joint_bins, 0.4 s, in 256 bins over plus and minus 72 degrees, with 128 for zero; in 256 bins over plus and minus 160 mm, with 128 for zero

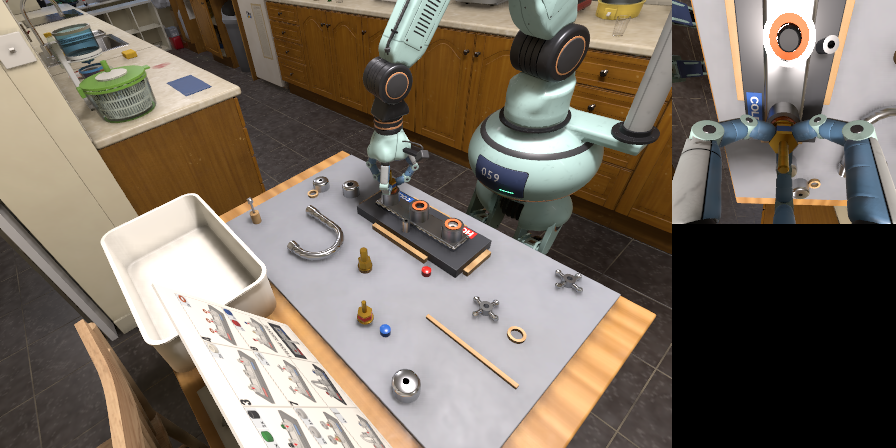R joints 14 23 120 2 32 11, 402 -99 954, 0 0 -100, 89 -45 0, 20, tips 0 -19 132, 16 8 132, -15 9 132. Torso joints 314. Base. Camera 896 406 1472, -41 -63 -66, -77 62 -12

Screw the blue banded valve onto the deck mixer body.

128 128 128 127 128 215 10 128 128 128 128 128 128 128 128 128 128 128 128 128
